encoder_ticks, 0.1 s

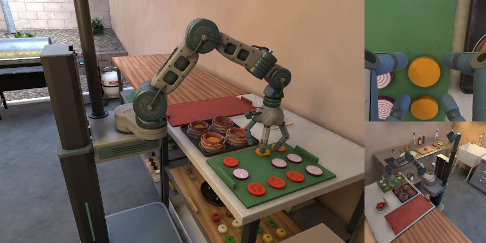R joints 76 -56 30 93 0 57 -65, 497 -301 54, -1 1 -100, 70 71 0, 72, tips 0 -45 158, 46 0 158, 0 45 157, -45 0 157. Torso joints 584. Base. Camera -99 -903 527, 35 83 -44, 92 -39 1
2909,1410,2392,3109,2045,2697,1310,72,0,-45,158,46,0,158,0,45,157,-45,0,157,584,0,0,2048

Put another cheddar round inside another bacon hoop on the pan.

2909,1410,2402,3111,2049,2679,1307,72,0,-45,158,46,0,158,0,46,157,-46,0,157,584,0,0,2048
